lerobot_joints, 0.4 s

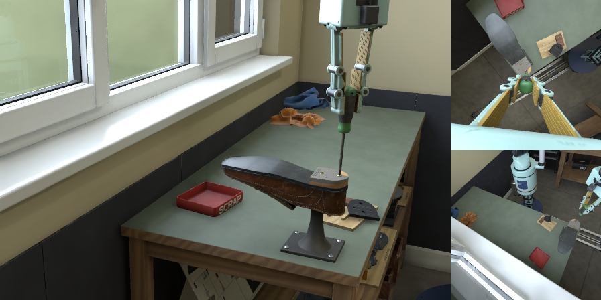R joints -47 37 91 1 52 -76, 589 602 1141, -1 1 -100, -84 -54 0, 31. Torso joints 213. Base. Camera 691 1876 1429, 12 -94 -31, -99 -13 2
{"j1.pos": -46.9, "j2.pos": 36.8, "j3.pos": 91.4, "j4.pos": 0.9, "j5.pos": 51.9, "j6.pos": -76.1, "grip.pos": 17, "t1.pos": 212.7, "forward.pos": 0.0, "left.pos": 0.0, "turn_left.pos": 0.0}

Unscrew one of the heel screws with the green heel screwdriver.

{"j1.pos": -47.0, "j2.pos": 36.9, "j3.pos": 91.4, "j4.pos": 0.4, "j5.pos": 52.1, "j6.pos": -113.4, "grip.pos": 0, "t1.pos": 212.7, "forward.pos": 0.0, "left.pos": 0.0, "turn_left.pos": 0.0}
